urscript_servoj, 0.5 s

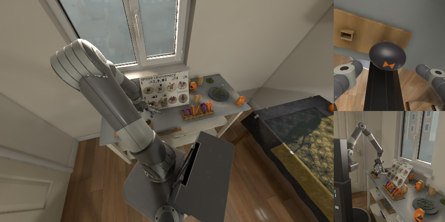R joints 8 32 -36 122 1 55 54, 338 -259 98, -26 7 -96, -51 -86 8, 85, tips 0 -55 175, 30 125 157, 0 53 178, -30 122 159. Torso joints 788. Base. Head -63 53. Camera -27 90 830, 27 -54 -80, -89 -45 0
servoj([0.1311, 0.5616, -0.6232, 2.1267, 0.0174, 0.9530, 0.9371])
rq_move(112)
set_thumb([0.000, -0.055, 0.175])
set_index([0.030, 0.125, 0.157])
set_middle([0.000, 0.053, 0.178])
set_ring([-0.030, 0.122, 0.159])
set_torso([0.788])
set_base([0.000, 0.000, 0.0000])
set_head([-1.1022, 0.9236])

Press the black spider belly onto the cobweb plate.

servoj([0.1536, 0.6067, -0.5957, 2.1339, 0.0679, 0.8942, 0.9319])
rq_move(111)
set_thumb([0.000, -0.055, 0.176])
set_middle([0.000, 0.054, 0.178])
set_ring([-0.030, 0.125, 0.157])
set_base([0.000, 0.000, 0.0004])
set_head([-1.1008, 0.9236])
